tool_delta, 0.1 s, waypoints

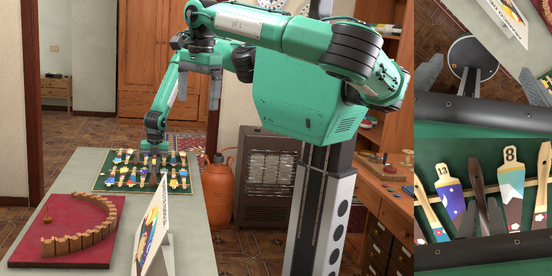R -175 637 1706, 1 100 0, 100 -1 8, 15. L -9 212 1083, 0 100 0, -67 0 75, 110. Base. Camera 672, 2 27 96, 100 -7 0

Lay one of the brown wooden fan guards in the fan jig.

R491490449499500500485 L499500500500500500500 B500500500
